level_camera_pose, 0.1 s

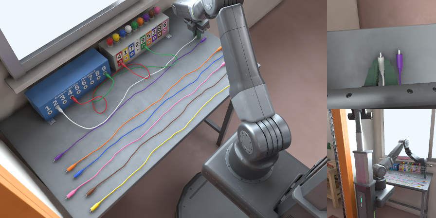R 159 1033 1075, 12 98 12, 72 0 -69, 10. Base. Camera 1847, 0 84 54, 100 0 0
R540758519512598512572500431010 B500500500

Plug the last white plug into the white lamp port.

R539758518512598513574499432000
